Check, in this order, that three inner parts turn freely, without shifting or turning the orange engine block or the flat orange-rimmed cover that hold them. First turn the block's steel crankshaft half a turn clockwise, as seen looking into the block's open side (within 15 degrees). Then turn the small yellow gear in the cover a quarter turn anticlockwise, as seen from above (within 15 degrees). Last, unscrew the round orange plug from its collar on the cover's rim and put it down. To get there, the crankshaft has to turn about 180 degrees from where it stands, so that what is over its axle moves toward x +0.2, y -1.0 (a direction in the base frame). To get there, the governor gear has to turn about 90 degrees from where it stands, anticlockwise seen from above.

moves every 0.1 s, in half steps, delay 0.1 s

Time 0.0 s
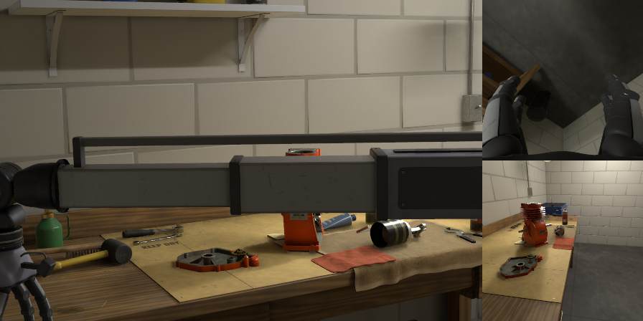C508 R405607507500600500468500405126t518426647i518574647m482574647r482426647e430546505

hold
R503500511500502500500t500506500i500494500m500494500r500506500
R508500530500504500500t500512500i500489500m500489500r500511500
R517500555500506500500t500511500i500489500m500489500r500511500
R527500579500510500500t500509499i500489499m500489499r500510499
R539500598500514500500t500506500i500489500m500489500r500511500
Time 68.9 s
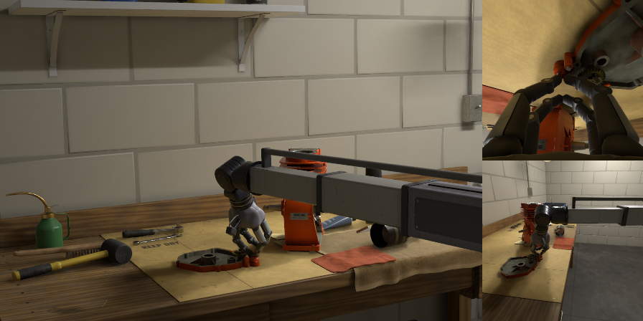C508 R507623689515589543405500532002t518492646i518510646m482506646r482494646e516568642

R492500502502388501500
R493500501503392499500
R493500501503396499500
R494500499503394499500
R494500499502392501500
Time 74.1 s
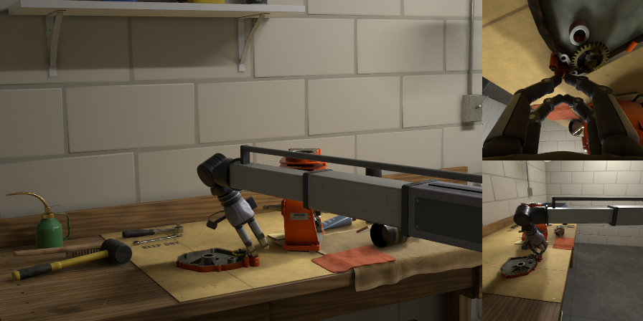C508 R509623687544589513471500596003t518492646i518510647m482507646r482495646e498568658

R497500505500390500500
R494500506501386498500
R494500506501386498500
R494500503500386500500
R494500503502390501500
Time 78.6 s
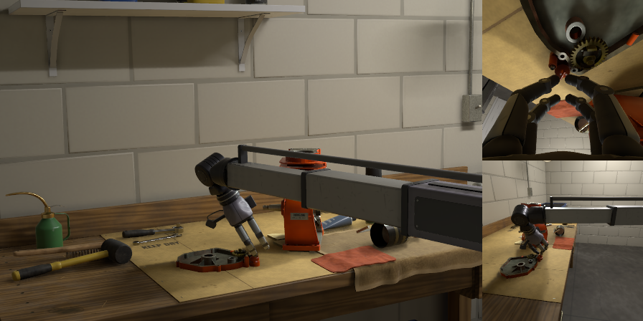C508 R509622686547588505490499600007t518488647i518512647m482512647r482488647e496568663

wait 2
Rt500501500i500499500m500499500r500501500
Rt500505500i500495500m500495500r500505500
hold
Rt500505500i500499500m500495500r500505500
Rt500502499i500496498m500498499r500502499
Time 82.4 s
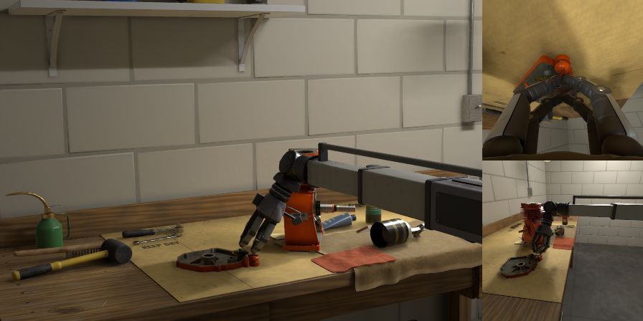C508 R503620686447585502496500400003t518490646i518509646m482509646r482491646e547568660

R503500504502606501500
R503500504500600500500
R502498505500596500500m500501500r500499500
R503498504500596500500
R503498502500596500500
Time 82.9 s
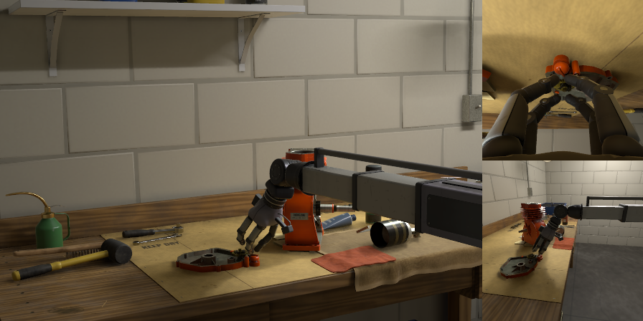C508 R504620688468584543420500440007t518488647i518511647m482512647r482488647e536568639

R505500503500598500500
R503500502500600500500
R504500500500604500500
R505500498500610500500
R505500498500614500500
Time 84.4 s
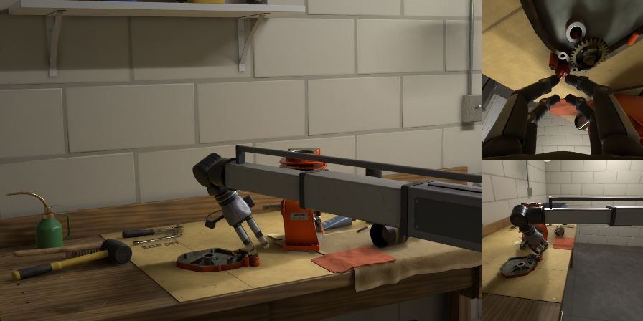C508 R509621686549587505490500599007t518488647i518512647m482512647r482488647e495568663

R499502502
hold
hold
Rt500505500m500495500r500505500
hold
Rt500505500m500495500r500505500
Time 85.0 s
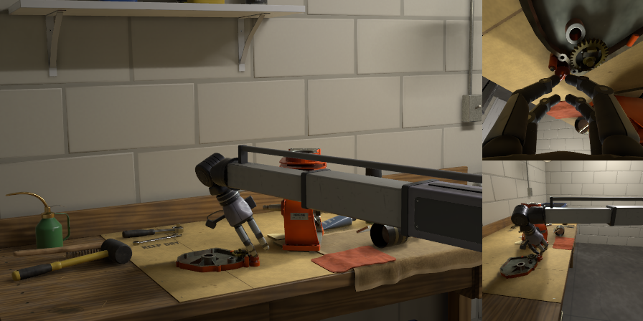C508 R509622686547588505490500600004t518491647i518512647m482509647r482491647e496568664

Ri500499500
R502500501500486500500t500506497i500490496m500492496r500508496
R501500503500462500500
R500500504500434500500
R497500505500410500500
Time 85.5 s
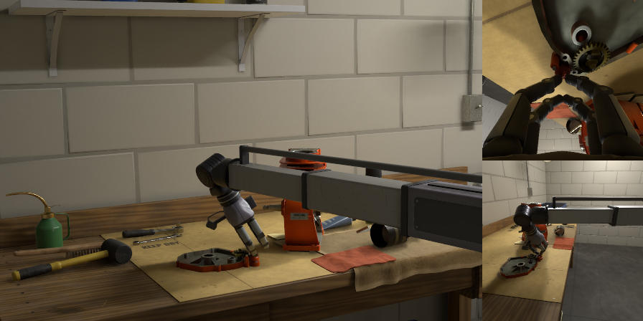C508 R509622687544588516467500594003t518492646i518511647m482506646r482494646e497568658

R497500505501394498500
R494500506501386498500
R494500506501384498500
R494500503500384500500
R494500503502388501500
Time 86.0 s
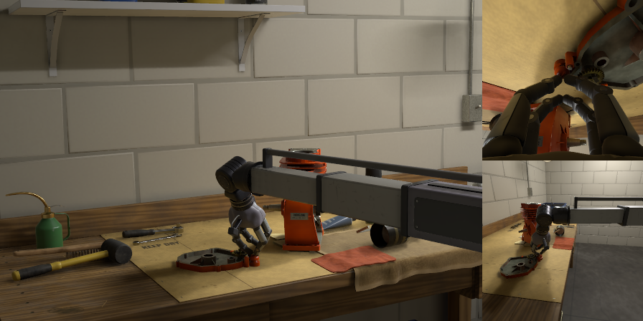C508 R507622689513588546403500526002t518492646i518510646m482506646r482494646e514568641

R493500501502392501500
R493500501502394501500
R494500499502396501500
R492500498502396501500
R492500498502396501500
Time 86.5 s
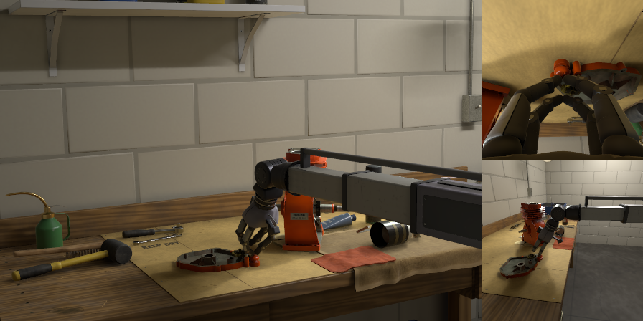C508 R504622688474588540416500446001t518492646i518509646m482506646r482494646e532568642

R493500496500396500500
R493500496500394500500
R494500494500392500500
R496500495499406502500i500496499
R496500495499424502500
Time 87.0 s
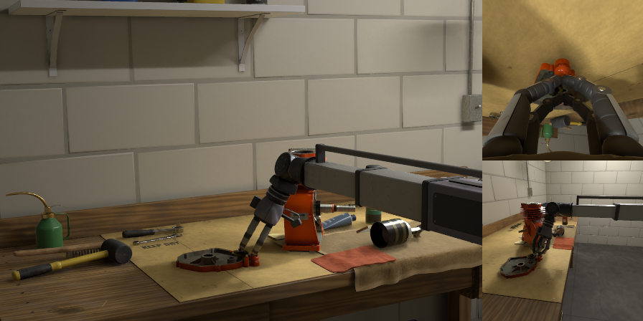C508 R503622686452588501499500400000t518493646i518506644m482506646r482494646e544568663

R497500496499454502500
hold
hold
hold
R498494499499500506500t500504499i500497499m500495498r500505498
R498488499498504512500t500500499i500500501m500499499r500501499
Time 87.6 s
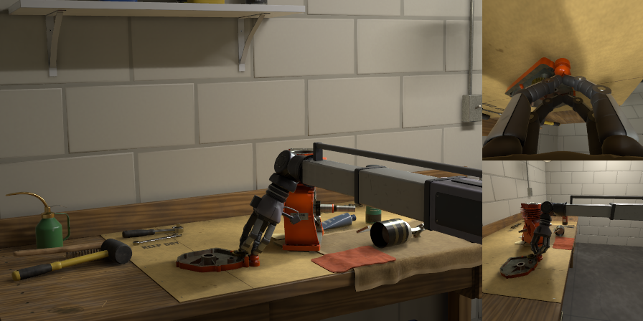C508 R503622685452587491519500402000t518493646i518506645m482506646r482494646e544568669

R502488501499524511500t500496500i500504501m500504500r500496500
R503492502499550506500t500494501i500505502m500506501r500494501
R502496501500578504500i500505501r500495501
R500498504501598503500
R501498503500606500500
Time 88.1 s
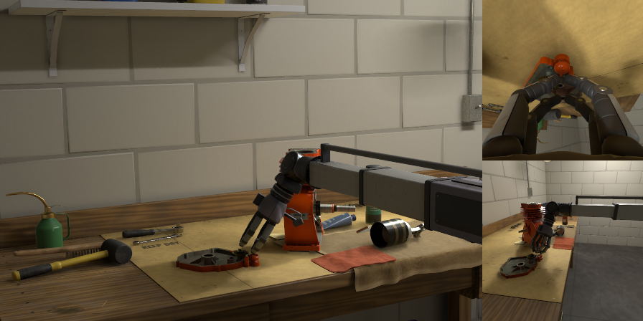C508 R503620686447584512478500402007t518488647i518511647m482511646r482489646e547568654

R503500504500602500500
R503500504500600500500
R503500504500598500500
R503500502500596500500
R503500502500596500500
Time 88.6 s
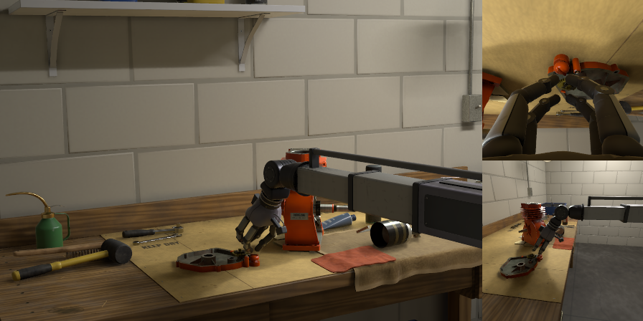C508 R504620688472584546415500448008t518488647i518512647m482512647r482488647e535568639

R503500502500600500500
R504500500500604500500
R506500501500610500500
R507500499500612500500
R504500497500614500500
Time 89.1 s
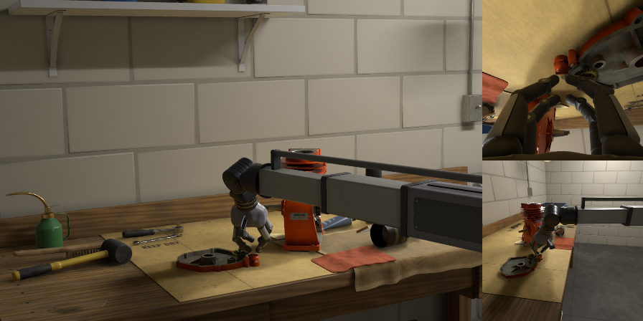C508 R507620689518584551406500533008t518488647i518512647m482512647r482488647e512568638

R504500497500614500500
R502500497500610500500
R502500497500594500500
R502502497499570502500
R504506497497538505500
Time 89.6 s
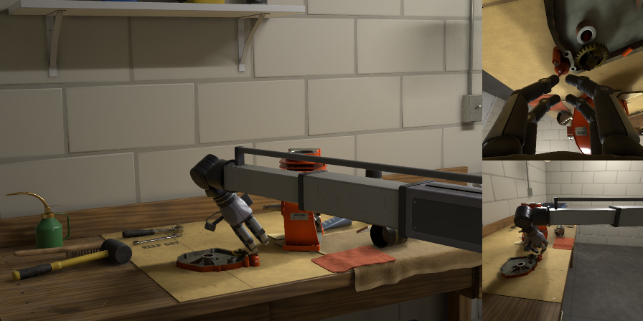C508 R509620687553584512478499598008t518488647i518512647m482512647r482488647e492568661

R503510499498516508500
R503510499500502509500
R500508500500500509500
hold
hold
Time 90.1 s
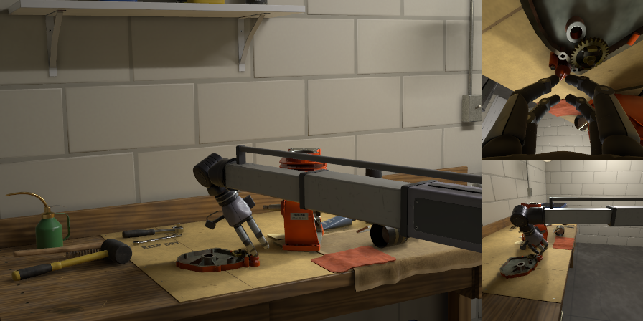C508 R509622686548587505490500600008t518488647i518512647m482512647r482488647e495568664

R500500500
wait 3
Rt500506500i500495500m500495500r500505500
hold
Rt500506500i500495500m500495500r500505500
Rt500501500i500500499m500495500r500505500
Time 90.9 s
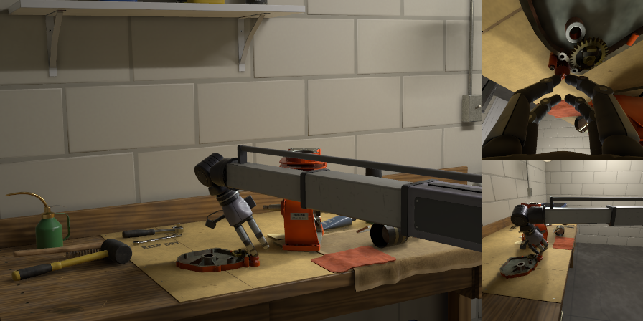C508 R509622686548587505490500600003t518492647i518511647m482508647r482492647e495568664

Rt500507496i500490495m500492496r500508496
hold
R500500500500486500500
R499500502500462500500t500506498
R498502503500434500500i500490497
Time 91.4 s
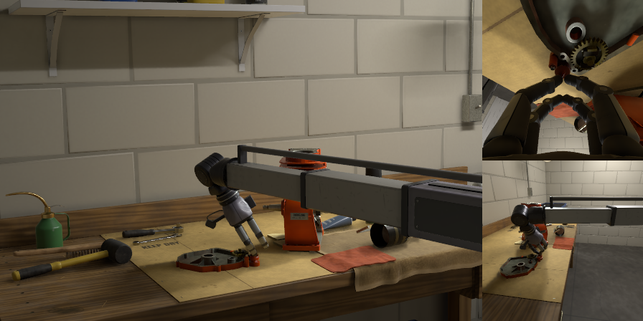C508 R509622686548588508483500599001t518493646i518511646m482506646r482494646e496568661

R497502505500410500500
R497502505500392500500
R494502506501386498500
R495502504501386498500
R494502503501386498500
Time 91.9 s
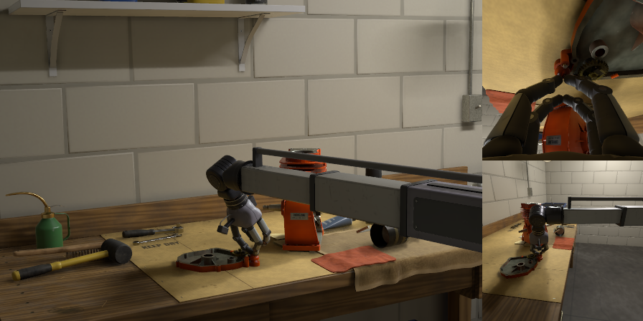C508 R508622688529588538421499561001t518493647i518510646m482506646r482494646e506568646

R494502503501390498500
R492502502500390500500
R493502501502396501500
R494502499502396501500
R492502498502398501500
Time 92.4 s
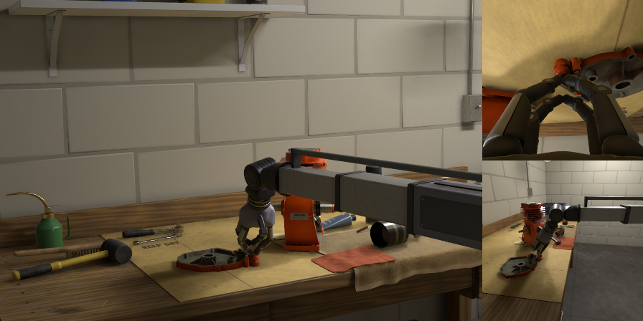C508 R505622689481587545407500462001t517493647i518509646m482506646r482494646e532568641

R492502498502396501500
R495502497502396501500
R493502496502392501500
R493500496500392500500
R495500497499404502500
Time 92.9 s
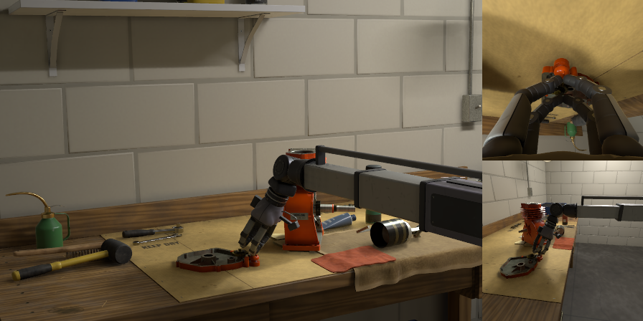C508 R503621686453587513474500403000t517492647i518509646m482506646r482494646e544568659

R495500497499424502500
R495500497501454503500
hold
hold
R496502500
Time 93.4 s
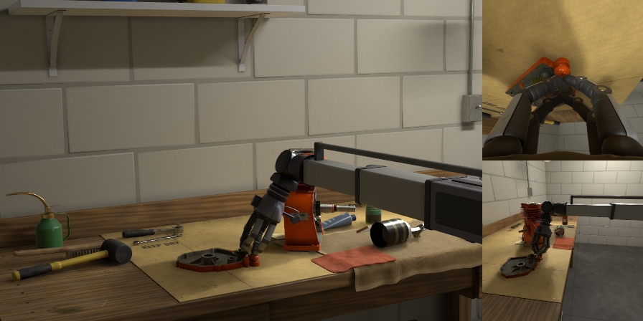C508 R503621685452587491519500402000t518493647i518509646m482506646r482494646e544568669

R496500500
R496496500499500506500t500503498i500494497m500496498r500503498
R497490501497502510500t500499499i500499499m500501500r500498500
R500488500499522511500t500494501i500504501m500505501r500495501
R503490502500546509500t500494501i500505501m500506501r500495501
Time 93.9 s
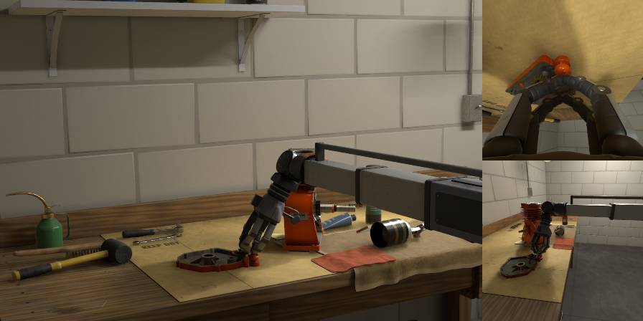C508 R503620686448585491517500401000t518493646i518508645m482507646r482492646e546568668

R502494501500576504500
R500498504499598502500
R501500503500604500500m500501500
R503500504500600500500
R503500504500598500500
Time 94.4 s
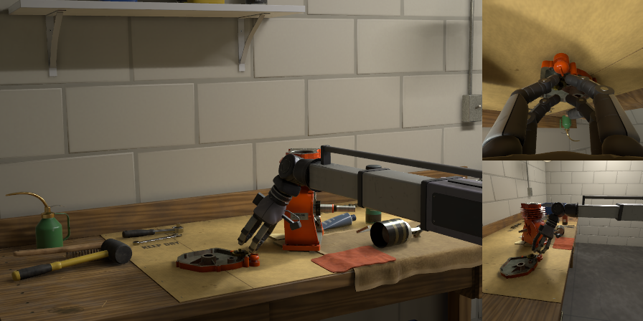C508 R503619687454584529446500416008t518488647i518512646m482512647r482488646e543568646

R503500504500598500500
R503500502502596501500
R505500503500596500500
R506500501500598500500
R504500500500604500500
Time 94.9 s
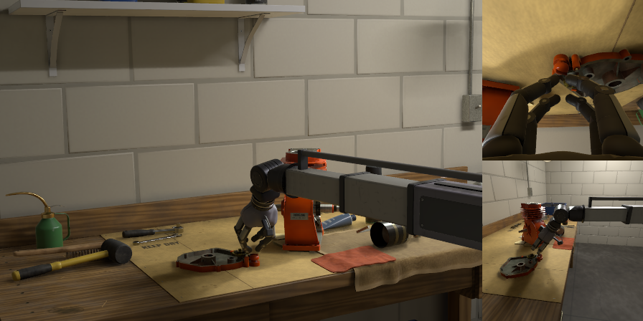C508 R505619689487584553403500476008t518488647i518512646m482512647r482488647e528568636

R504500500500610500500
R504500500500614500500
R505500498500612500500
R504500497500612500500
R502500497500610500500
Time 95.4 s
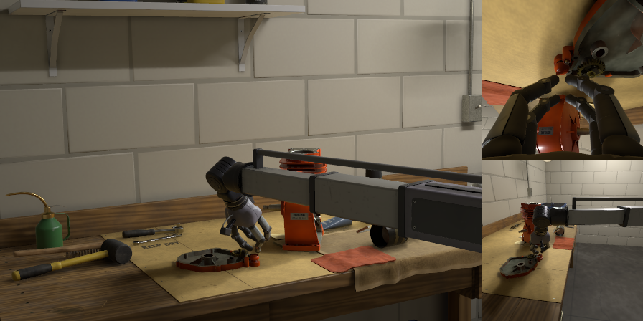C508 R508619688540584538432499573008t518488647i518512646m482512647r482488647e498568648

R502502497498596499500
R502502497497574501500
R504506497497542505500
R503508499500516509500
R503508499500502509500
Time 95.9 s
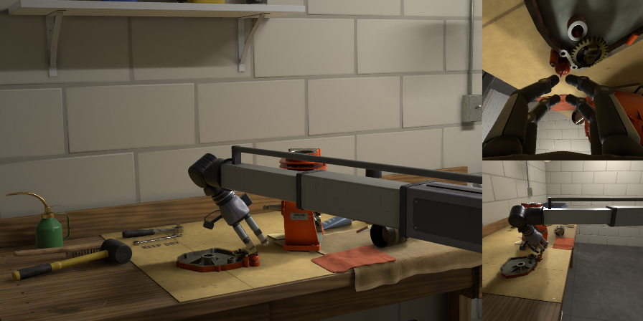C508 R509620686553585505490500599008t518488647i518512646m482512647r482488647e493568664

R500506500500500509500
hold
R500502500
hold
hold
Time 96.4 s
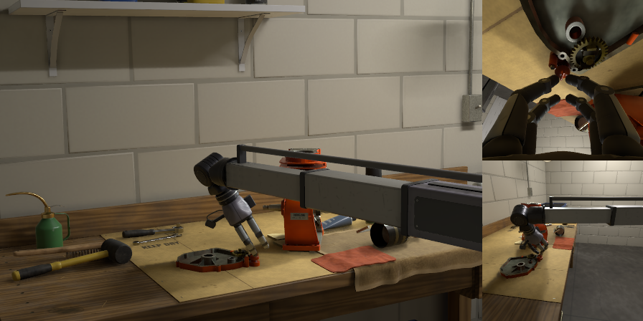C508 R509621686549587505490500600008t518488647i518512646m482512647r482488647e495568664

Rt500505500i500495500m500495500r500505500
hold
Rt500506500m500495500r500505500
Rt500505500i500500499m500495500r500505500
R500502500500488500500t500506497i500491496m500492496r500508496
R501502503500466500500i500490496
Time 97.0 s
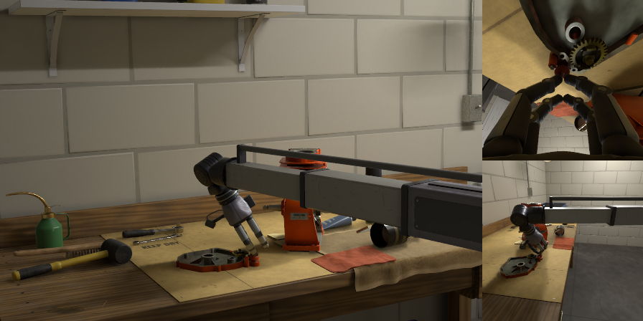C508 R509621686549587505490500599001t518493647i518511647m482507647r482493647e495568663

R500502504500438500500
R498502503501410498500
R497502505501394498500
R495502504501386498500
R495502504500384500500
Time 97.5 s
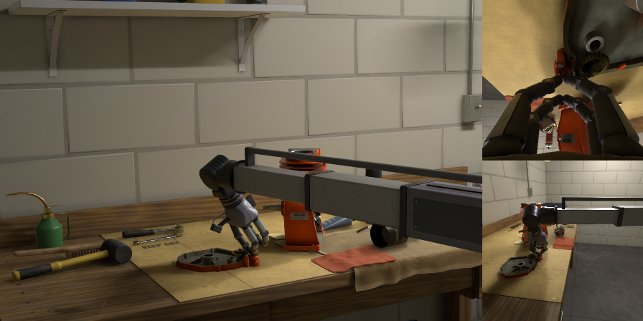C508 R508621688538587532437499578001t518493646i518510646m482506646r482494645e501568650

R494502503500384500500
R494500503501386498500
R493500501501392498500
R493500501501394498500
R494500499500398500500
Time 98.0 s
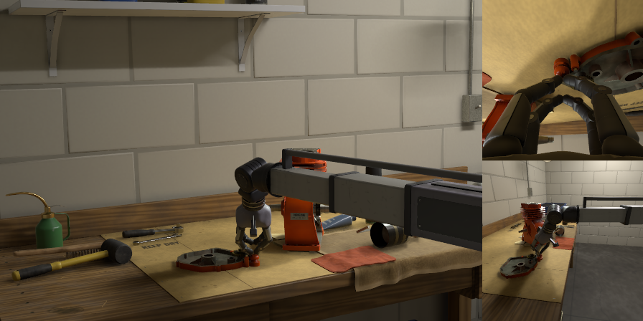C508 R505621689491587548402500481000t518493646i518509646m482506646r482494645e528568639

R494500499502400501500
R494502499502400501500
R494502499502396501500
R495502497500394500500
R495500497500388500500
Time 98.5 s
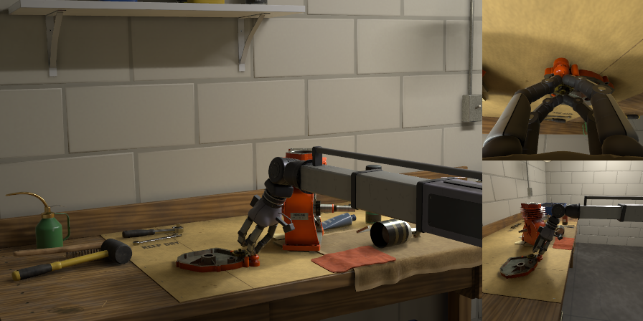C508 R503621687456587524453500412000t518492646i518508646m482506646r482494645e543568653

R495500497499402502500
R495500497501420503500
R497500498501450503500
R496500500499476502500
hold
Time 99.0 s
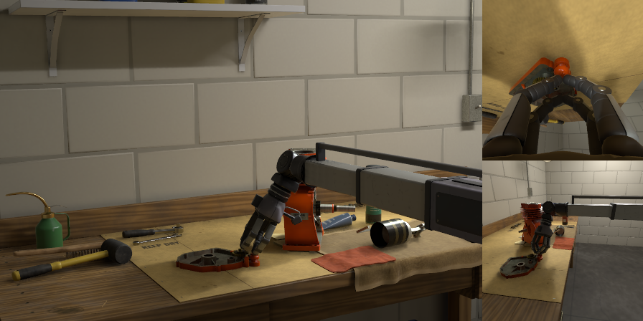C508 R503621685451587491518500402000t518493646i518508646m482506646r482494645e545568669

hold
R496496500501500507500t500505498i500493497m500494498r500506498
R497490501499504511500t500502499i500496498m500498499r500502499
R502488501499524511500t500496500i500502500m500503500r500497500
R502488501501550507500t500494501i500505501m500505501r500494501
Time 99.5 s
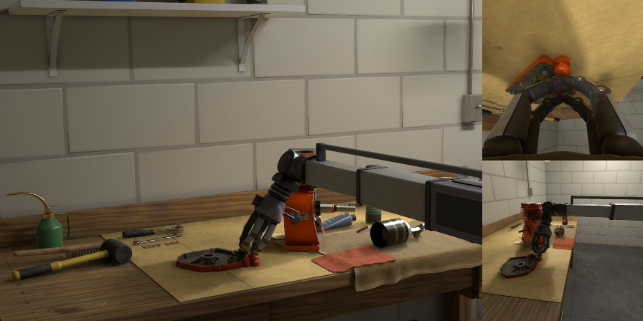C508 R503621685448585491518500402000t518494646i518507645m482506646r482494646e546568669

R502496501501578503500m500505501
R501498503499598502500
R503498504500604500500
R503498504502598501500
R502500505502594501500
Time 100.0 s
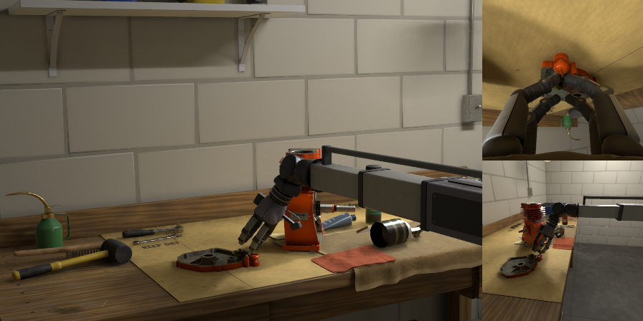C508 R504619687454583531445500417007t518488647i518511646m482512647r482488647e543568645

R503502504500594500500
R503500502500596500500
R503500502500596500500
R503500502500600500500
R503500502500604500500
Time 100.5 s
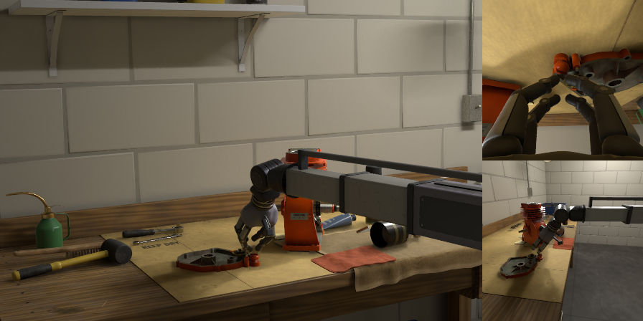C508 R505619689487583554403500477007t518488647i518511646m482512647r482488647e528568635

R504500500500610500500
R505500498500612500500
R504500497500614500500
R504500497500614500500
R504500497500612500500
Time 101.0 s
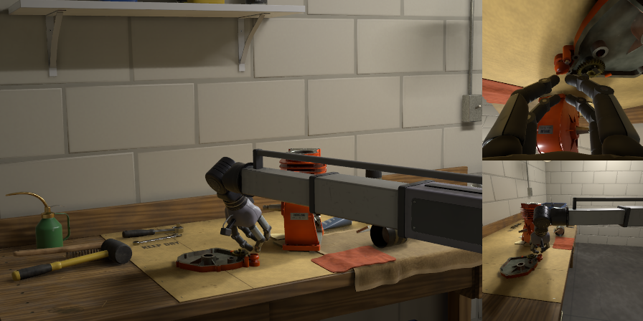C508 R508619688536583542425500566007t518488647i518512646m482512647r482488647e502568643

R502502497499596502500
R502502497499574502500
R504504497497544505500
R503508499498518508500
R503510499500502509500
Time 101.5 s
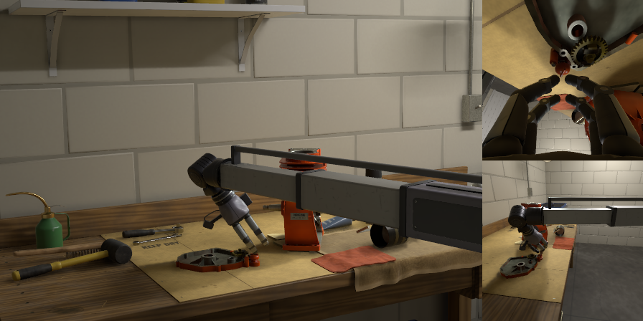C508 R509620686554584506489500599007t518488647i518512646m482512647r482488647e491568663

R500508500501498507500
R500506500
R500502500499500502500
hold
hold
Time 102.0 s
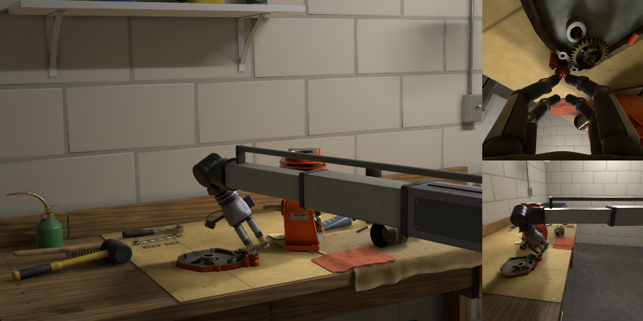C508 R509621686550587506490500599007t518488647i518512646m482512647r482488647e494568663

hold
Rt500502500m500498500r500502500
Rt500505500m500495500r500505500
hold
Rt500505500m500495500r500505500
R500500500500498500500t500502499i500497499m500497498r500503498
R499500502500480500500t500505497i500491497m500492496r500508496
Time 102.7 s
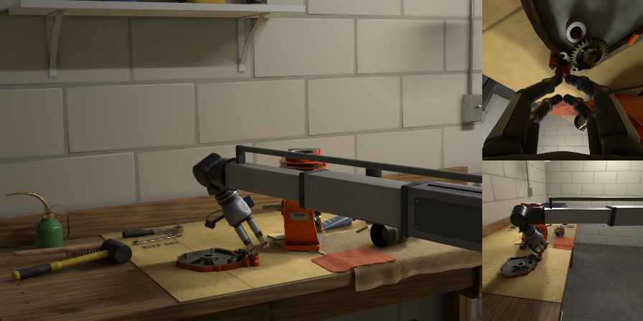C508 R509621686550587505490500599003t518493647i518512646m482507647r482493647e494568663

R500500504500456500500
R498500503500428500500
R498500503500408500500
R497500505500396500500
R497500505500392500500
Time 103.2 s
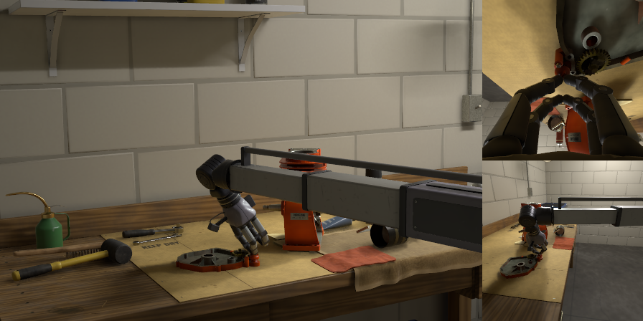C508 R508621688540587530440500580000t518495645i518509646m482506646r482494646e501568648

R496500503500392500500
R496500503500392500500
R495500502500394500500
R495500502502394501500
R496500500502410501500
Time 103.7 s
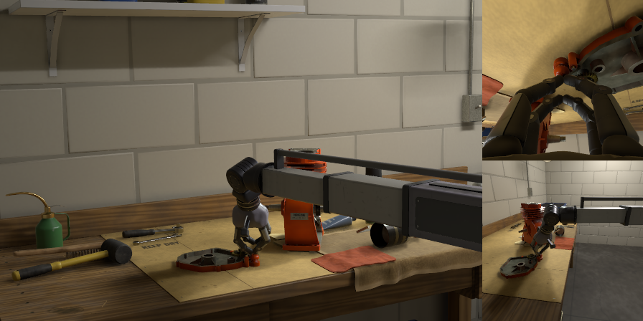C508 R506621689499587550400500499000t518495645i518509646m482506646r482494646e524568638

R496500500502430501500
R497500501502460501500
R499500502500484500500
R499500502500496500500t500503499m500493497r500507497
hold
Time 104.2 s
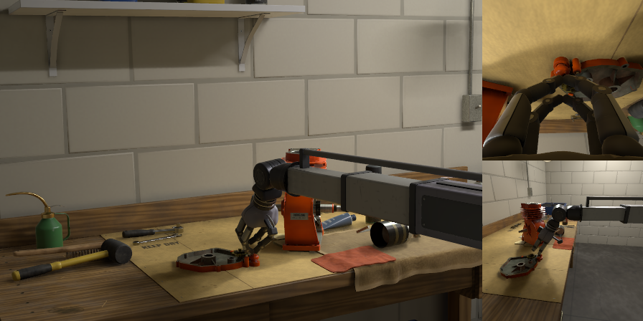C508 R505621689479586546409500458000t518495645i518508645m482506646r482494646e532568640

hold
R500494500505500503500m500494497r500506497
R501490498509498505500t500499500i500499499m500498499r500502499
R502488497509484505500t500490501i500507500m500508500r500492500
R499490497507468504500t500484501i500513501m500515501r500485501
